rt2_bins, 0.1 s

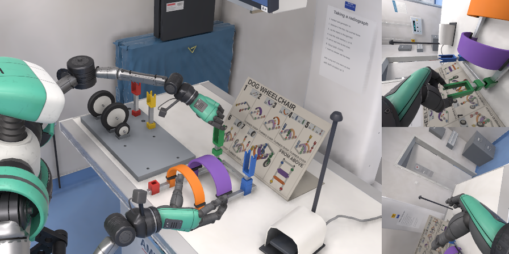R 510 -249 344, 59 80 11, 80 -56 -21, 96, tips 15 -12 123, 21 106 124, 4 106 125, -13 107 122, -28 104 102. L 695 279 190, 65 28 -71, -40 92 0, 17, tips 15 -25 124, 15 -68 125, 7 -45 63, -10 -43 56, -22 -41 51. Base. Camera 276 -1116 1066, 19 83 -52, 98 -19 5

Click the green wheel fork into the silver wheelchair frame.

0 128 128 128 128 128 128 0 128 128 128 128 128 128 128 128 128 128 128 128 128 128 128 128 128 125 128 128 128 252 128 128 128 128 128 128 128 128 128 128 128 128 128 128 128 128 128 128
